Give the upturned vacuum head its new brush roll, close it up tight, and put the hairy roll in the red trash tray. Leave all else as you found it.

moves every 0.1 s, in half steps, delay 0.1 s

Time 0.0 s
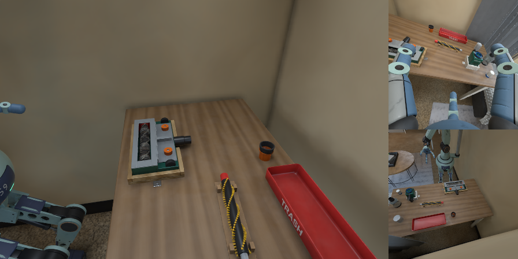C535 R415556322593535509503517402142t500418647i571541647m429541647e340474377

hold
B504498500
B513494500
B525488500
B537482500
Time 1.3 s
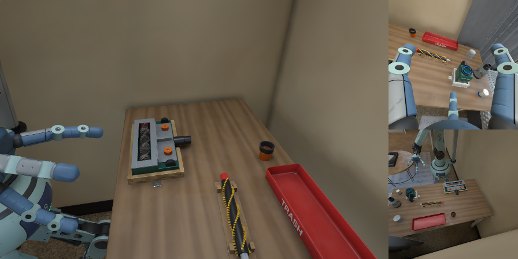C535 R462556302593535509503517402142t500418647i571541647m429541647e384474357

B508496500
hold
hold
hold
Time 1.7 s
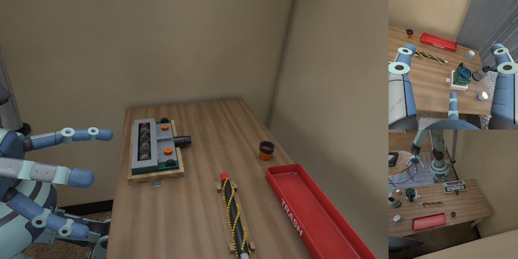C535 R464556301593534509504517402142t500418647i571541647m429541647e389474355

hold
hold
hold
R510500517512494509500t500505500i495497500m505497500
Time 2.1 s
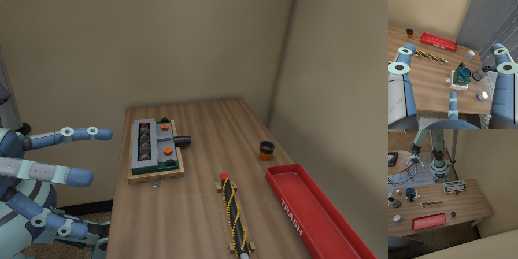C535 R464556301593534509503517402142t500418647i571541647m429541647e389474355

R523500535526488520500t500512500i490494500m510494500
R534498557536486534500i490494500m510494500
R538498573540486548500t500510499i491495499m509495499
R538500580537488555500t500506500i491495500m509495500
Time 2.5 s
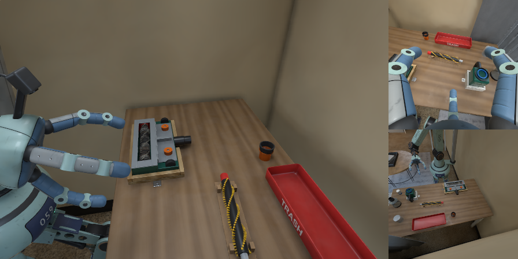C535 R470556311584548526506539408124t500429647i561535647m439535647e388474357

R537504583532492558500t500505500i490495500m510495500
R533508587524500560500t500505500i490494500m510494500
R528514590517504560500t500507500i490494500m510494500
R523520593510510557500t500508500i490494500m510494500
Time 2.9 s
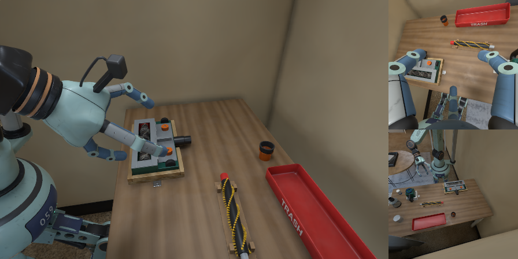C535 R477559330555572541487557419102t500437647i549529647m451529647e385474356

R517526592503514552500t500508500i490494500m510494500
R512536595495518550500t500508500i490494500m510494500
R509544597491520547500t500508500i490494500m510494500
R505554599486524543500t500509500i489494500m511494500
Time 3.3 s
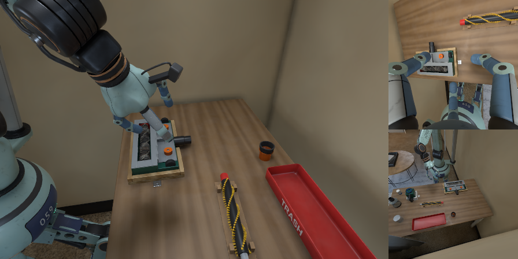C535 R480566351528589537457546422078t500447647i538522647m462522647e387474352

R500566598481526539500t500511500i489494500m511494500
R494574596479526531500t500512500i490494500m510494500
R489580592477526523500t500512500i495497500m505497500
R485588588473524518500t500512500i496498500m504498500
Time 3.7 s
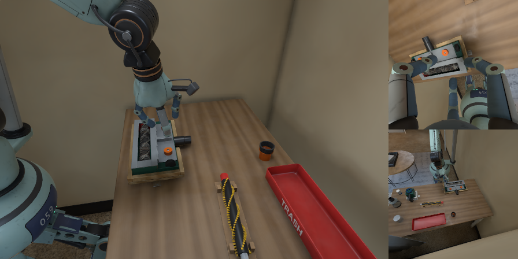C535 R480581372508598519434520428051t500460647i526515647m474515647e398476351

R484590579473522514500t500509500i499499500m501499500
R487576561480518509500t500508497i487492495m513492495
R488554539489512504500t500504500i499499500m501499500
R492528518494506501500t500509497i489494495m511494495
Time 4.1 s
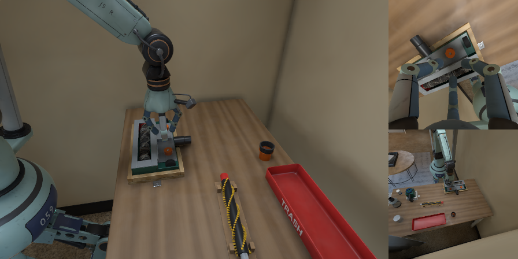C535 R477599387500600502423501436032t500472645i519511645m481511645e413482359

R497508506t500501501i505503502m495503502
hold
Rt500497502
R502504499t500499501m497502501
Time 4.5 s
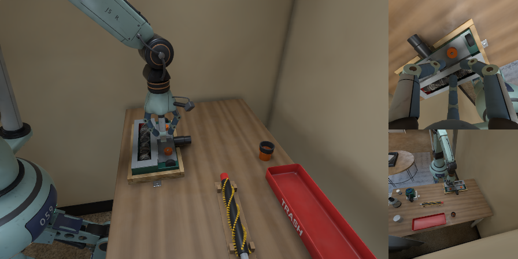C535 R476601389500600500422500437033t500474646i521512646m479512646e415484361

R504522500
R509540499
R512548500
R512546500
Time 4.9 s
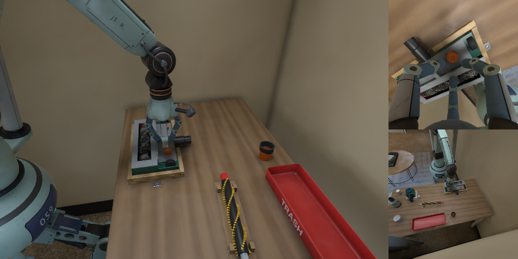C535 R477607389500600500422500437036t500473647i523513647m477513647e418485362

R507538500
R502530499
R499524498
R500518500
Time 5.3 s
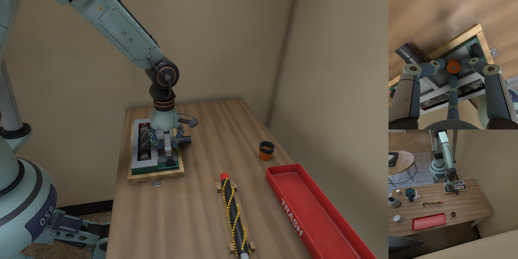C535 R479615389500600500422500438036t500474647i523513647m477513647e424489364

R500510500
hold
Rm498503501
hold
Rt500505500i496498500m503500501
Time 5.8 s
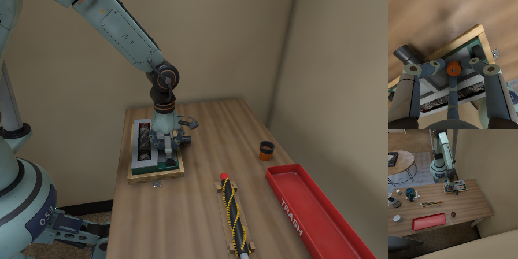C535 R479616389500600500422500438035t500474646i523513646m479511646e425490364

R497504499500498500500
R497502499500496500500t500505500m503499501
R500502500500496500500t500505500i496498500m504498500
R500502500t500505500i496498500m505498500
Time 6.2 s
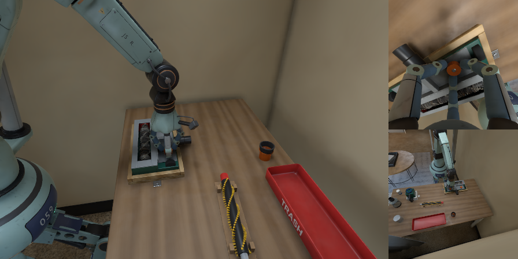C535 R479616389500600500423500437028t500478646i520511646m481510647e425490364

Rt500505500i500499500m505498500
Rt500502499i496498498m504498498
Rt500509496i488493494m512494494
R500504500500492500500t500515492i480488489m519489488
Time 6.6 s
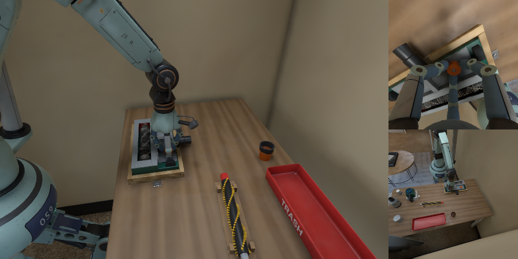C535 R479616389500600500423500436024t500481647i519511647m483510647e425490364

R500502500500450500500t500517491i478487487m521488487
R500500500500406500500t500516492
R500500500500386500500i480487488
R500500500502382499500m522491487
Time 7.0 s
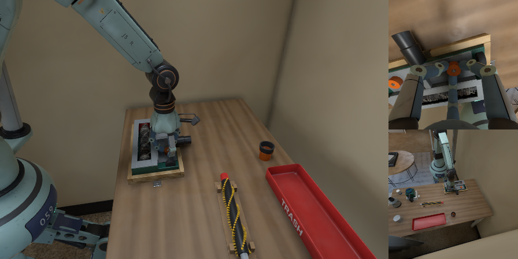C535 R479616389500600500451500413021t500482646i517511646m484507646e425490364

R498502501502380499500
R498500501502380499500i483486489
R500500500502380499500
R500500500502384499500
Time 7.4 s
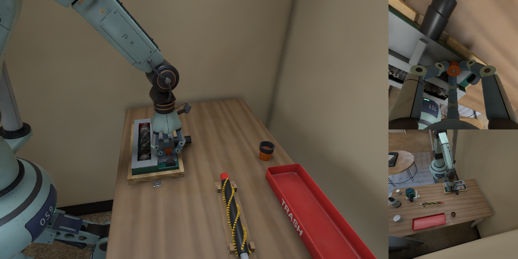C535 R479616389500600500538500407021t500483646i516511646m483508646e425490364

R501500502502380499500
R501500502500382500500
R501500502500382500500
R501500502500384500500
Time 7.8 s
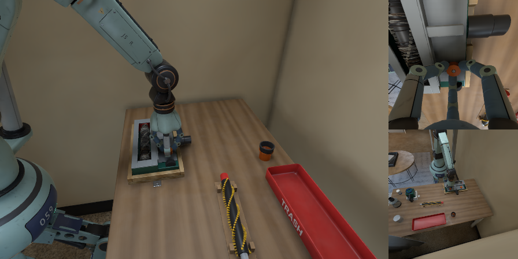C535 R479616389500600500596500472021t500483646i516510646m483508646e425490364

R501498502502382499500
R501498502503382501500
R500500500500380500500
R500500500500384500500
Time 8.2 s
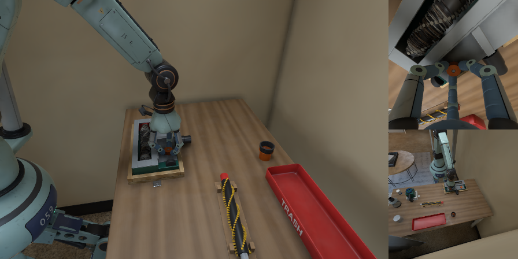C535 R479616389500600501582499557021t500482646i516510646m483508646e425490364

R498498501500382500500
R498498501500384500500
R498498501500382500500
R500498500500380500500i482487489m523491487
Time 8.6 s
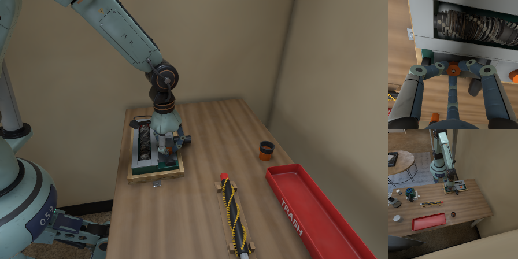C535 R479616389501600500509500600021t500482646i516510646m484508646e425490364

R500498500500382500500
R498498501501382502500
R498500501500382500500
R500500500502382499500
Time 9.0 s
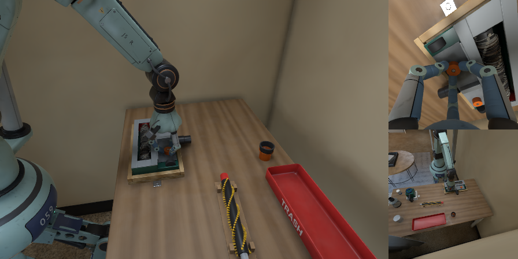C535 R479616389500600500427500568021t500482646i516511646m484508646e425490364

R500498500502380499500
R500498500500390500500
R500498500500430500500
hold
